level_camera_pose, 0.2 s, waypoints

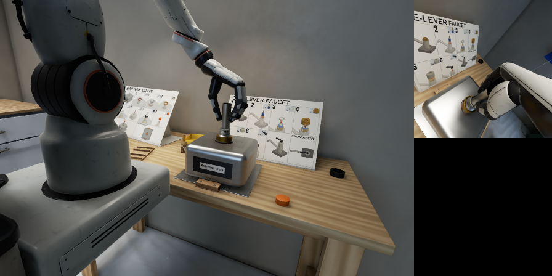R 77 140 742, 3 100 0, 100 -3 -5, 24, tips 21 41 176, 30 87 178, 5 86 178, -18 80 173, -40 83 155. Base. Camera 1181, 1 29 96, 100 -5 0
R519535436503600500600497495024t500500500i500500500m500500500r500500500l500500500 B500500500

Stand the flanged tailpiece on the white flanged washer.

R519535436503600500600497495025t500499500i500501500m500501500r500502500l500502500
